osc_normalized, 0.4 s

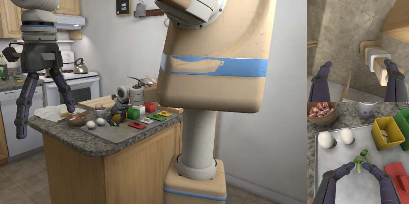R 445 -382 948, 42 -35 -83, -64 -77 -1, 18, tips 0 -16 146, 0 18 146. L 295 286 1221, 0 0 -100, 0 -100 0, 126, tips 0 75 146, 0 -74 147. Base. Camera -10 661 1376, 22 -94 -27, -97 -23 1

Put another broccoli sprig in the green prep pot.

[-0.019, -0.280, 0.304, 0.000, 0.000, 0.000, 0.96, 0.000, 0.012, -0.003, 0.000, -0.013, -0.003, 0.000, 0.000, 0.000, 0.000, 0.000, 0.000, -1.00, 0.000, 0.000, 0.000, 0.000, 0.000, 0.000, 0.000, 0.000, 0.000]
